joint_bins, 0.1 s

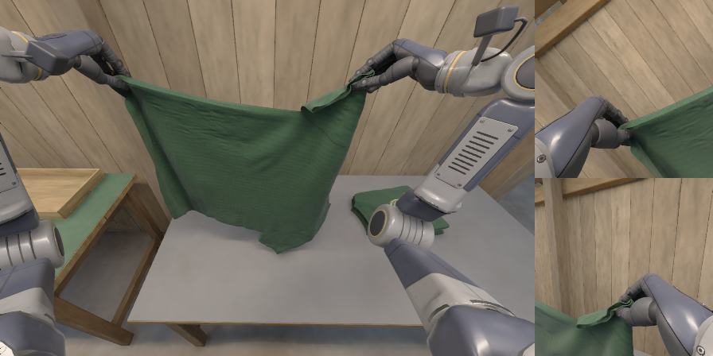R joints 14 71 11 95 48 -100 21, 554 -185 683, 36 70 -61, 86 0 51, 0, tips 15 42 125, 22 52 126, 3 50 127, -12 47 122, -28 49 109. L joints 45 79 -18 97 53 -88 7, 561 301 682, 60 -11 -79, -78 15 -61, 0, tips 16 -43 124, 22 -53 126, 6 -49 127, -12 -47 122, -28 -48 109. Torso joints 746. Base. Head 0 42. Camera 118 1 814, 74 0 -67, 0 -100 0

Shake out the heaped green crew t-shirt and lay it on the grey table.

128 128 128 128 128 128 128 0 128 128 128 128 128 128 128 128 128 128 128 128 128 128 128 128 128 128 128 128 128 128 0 128 128 128 128 128 128 128 128 128 128 128 128 128 128 128 128 128 128 128 128 128
